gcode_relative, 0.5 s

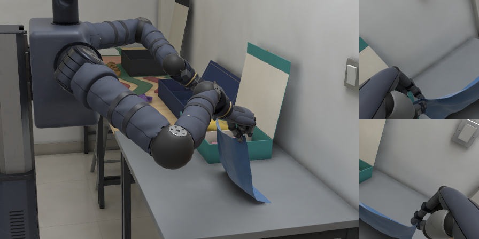R 528 -144 1012, 17 29 -94, 98 9 20, 0, tips 8 47 122, 21 46 124, 6 45 63, -10 43 56, -22 42 51. L 527 65 1012, 19 -13 -97, -98 8 -20, 0, tips 15 -41 122, 17 -54 124, 7 -45 63, -10 -43 56, -22 -42 51. Base. Camera -38 -1567 1556, 25 92 -31, 97 -25 2

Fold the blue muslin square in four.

T1 G91 G1 X-33.6 Y-0.4 Z-27.8 A-0.5 B2.5 C-0.1 S0.0
T2 G91 G1 X-33.2 Y-0.7 Z-28.1 A0.2 B2.9 C0.1 S0.0
